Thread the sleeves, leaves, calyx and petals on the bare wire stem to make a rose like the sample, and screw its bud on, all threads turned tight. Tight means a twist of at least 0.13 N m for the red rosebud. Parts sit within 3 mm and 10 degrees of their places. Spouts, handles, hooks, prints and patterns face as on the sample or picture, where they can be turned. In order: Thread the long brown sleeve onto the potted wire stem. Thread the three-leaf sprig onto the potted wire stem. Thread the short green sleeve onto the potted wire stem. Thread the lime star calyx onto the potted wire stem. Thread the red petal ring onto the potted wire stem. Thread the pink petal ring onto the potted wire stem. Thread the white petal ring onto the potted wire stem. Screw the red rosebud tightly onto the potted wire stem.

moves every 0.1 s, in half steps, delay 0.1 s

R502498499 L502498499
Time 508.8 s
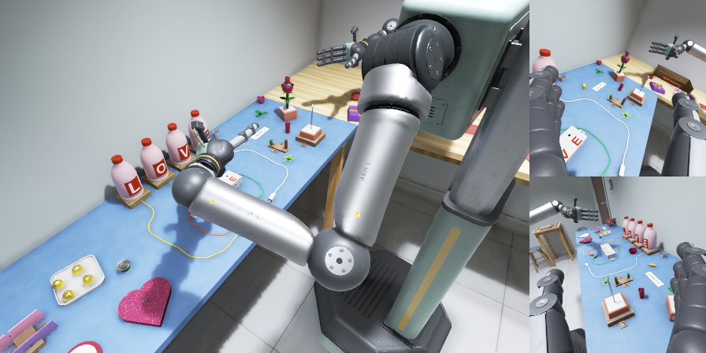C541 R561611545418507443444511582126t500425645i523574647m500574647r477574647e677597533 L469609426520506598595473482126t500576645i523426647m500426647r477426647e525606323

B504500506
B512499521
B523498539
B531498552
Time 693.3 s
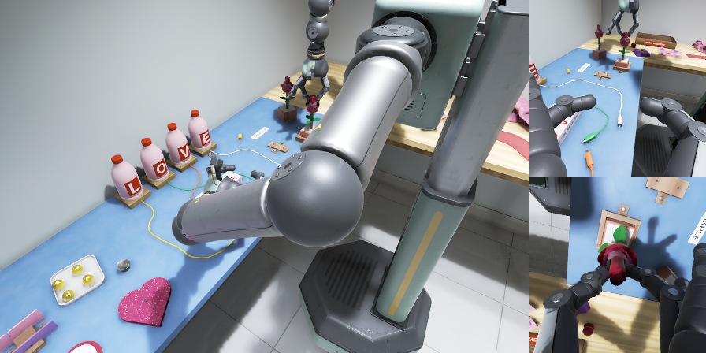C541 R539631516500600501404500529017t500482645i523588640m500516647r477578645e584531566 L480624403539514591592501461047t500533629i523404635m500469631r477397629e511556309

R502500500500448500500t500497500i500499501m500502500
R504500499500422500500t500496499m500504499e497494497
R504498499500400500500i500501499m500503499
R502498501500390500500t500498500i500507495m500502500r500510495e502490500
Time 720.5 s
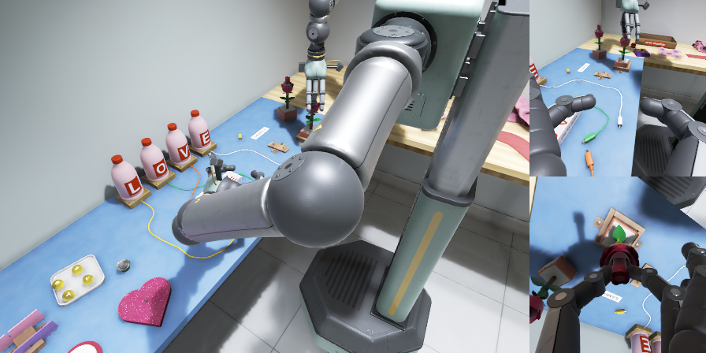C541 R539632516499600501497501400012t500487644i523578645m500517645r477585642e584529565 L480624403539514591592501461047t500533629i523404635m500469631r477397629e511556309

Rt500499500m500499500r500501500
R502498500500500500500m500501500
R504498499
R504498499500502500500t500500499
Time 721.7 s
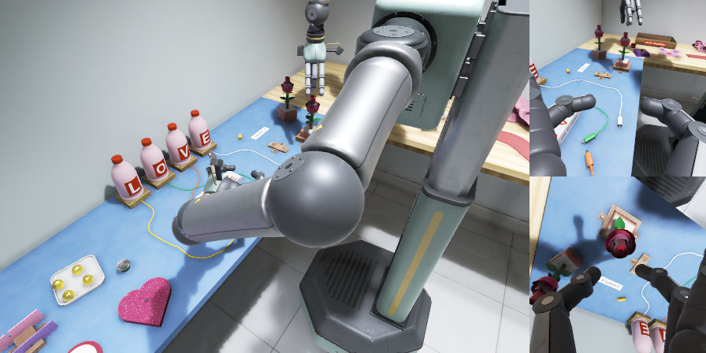C541 R537616517499600501496501400040t500471645i523598634m500528646r477597633e588520564 L480624403539514591592501461047t500533629i523404635m500469631r477397629e511556309

R491466504
R499484502r500501499
Ri500503497
hold
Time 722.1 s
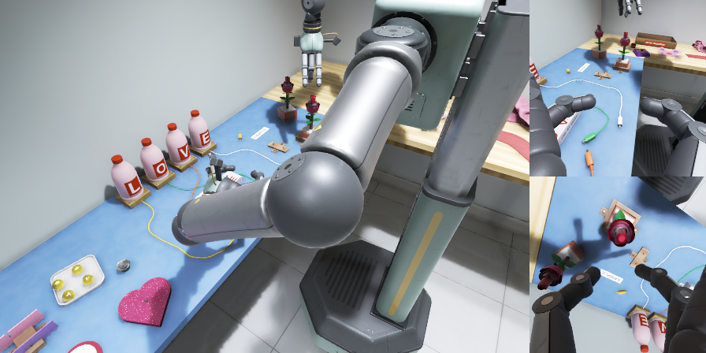C541 R534610518500600501496501400040t500470645i523601631m500528646r477602630e589514561 L480624403539514591592501461047t500533629i523404635m500469631r477397629e511556309

hold
Ri500503497
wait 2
R502502501
hold
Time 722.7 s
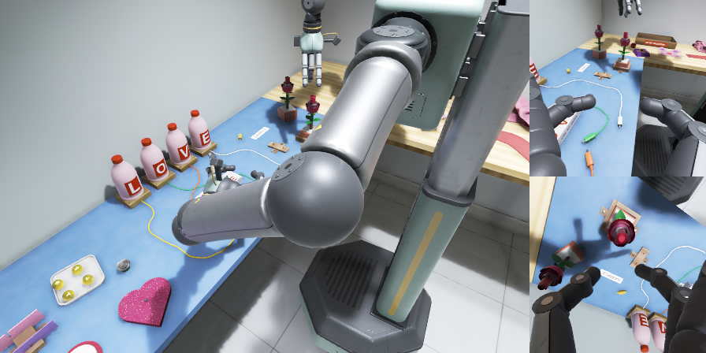C541 R534610518500600501496501400040t500470645i523600631m500528646r477602629e589514561 L480624403539514591592501461047t500533629i523404635m500469631r477397629e511556309

hold
hold
hold
hold
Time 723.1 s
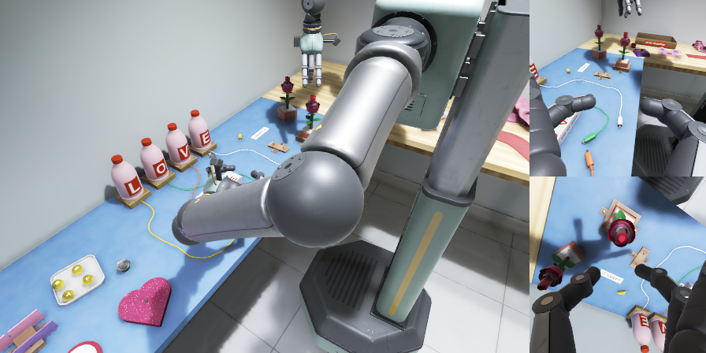C541 R534610518500600501496501400040t500470645i523600631m500528646r477602629e589514561 L480624403539514591592501461047t500533629i523404635m500469631r477397629e511556309

hold
hold
hold
hold
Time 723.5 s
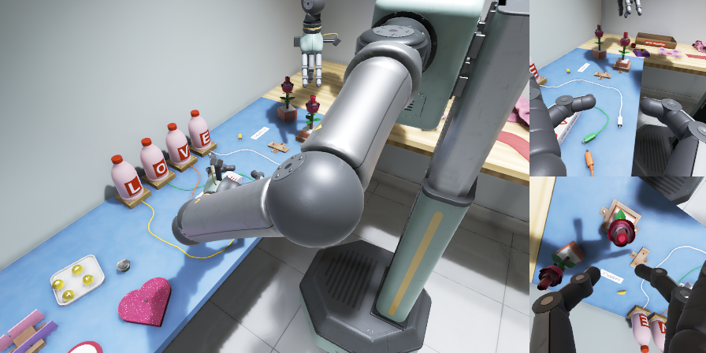C541 R534610518500600501496501400040t500470645i523600631m500528646r477602629e589514561 L480624403539514591592501461047t500533629i523404635m500469631r477397629e511556309

done
